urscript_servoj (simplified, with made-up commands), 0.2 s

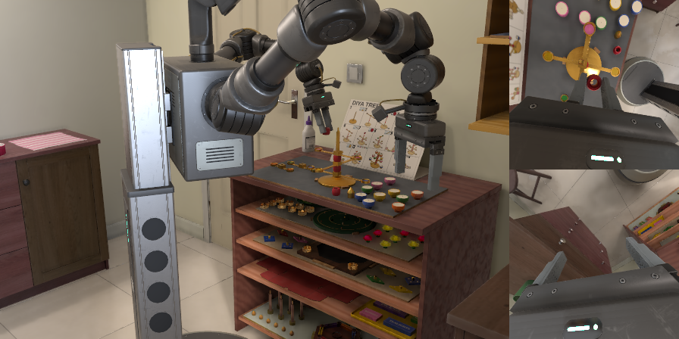R joints -12 127 11 118 -67 29 132, 381 -495 271, 0 0 -100, 0 100 0, 110. L joints 110 50 -105 112 -64 12 -86, 526 255 201, 17 -33 -93, -89 -46 0, 27. Torso joints 633. Base. Camera -263 -1435 619, 29 91 -29, 95 -30 -2
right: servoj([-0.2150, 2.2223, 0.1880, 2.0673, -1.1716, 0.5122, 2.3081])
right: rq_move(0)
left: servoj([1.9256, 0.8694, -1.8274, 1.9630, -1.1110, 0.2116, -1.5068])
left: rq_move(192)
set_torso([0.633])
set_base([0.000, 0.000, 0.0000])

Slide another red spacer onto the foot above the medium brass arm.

right: servoj([-0.2119, 2.2246, 0.1883, 2.0655, -1.1735, 0.5170, 2.3064])
left: servoj([1.9763, 0.7954, -1.8487, 1.8401, -1.1184, 0.2841, -1.5391])
left: rq_move(206)
set_torso([0.631])
set_base([0.000, 0.000, -0.0005])
